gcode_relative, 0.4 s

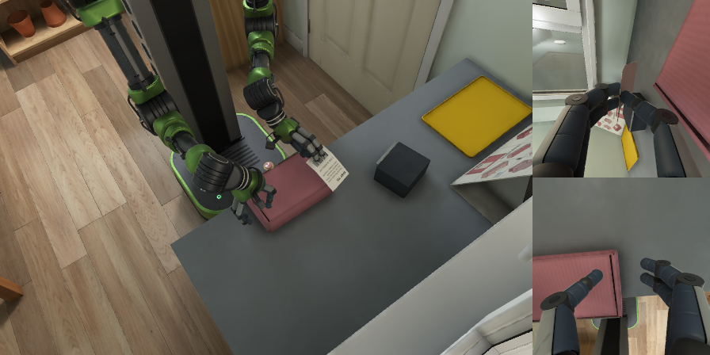R 592 -139 846, 17 -1 -98, 0 -100 0, 52, tips 0 -35 145, 12 35 147, -12 34 147. L 562 86 877, 95 23 -23, -22 -5 -97, 0, tips 0 6 144, 12 -7 146, -12 -7 146. Base. Camera 1065 -318 1845, -47 22 -86, 55 83 -9

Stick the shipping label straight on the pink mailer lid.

T1 G91 G1 X0.3 Y0.4 Z-0.1
T2 G91 G1 X-11.0 Y-18.8 Z-3.9 A0.0 B0.1 C-3.0 S0.0
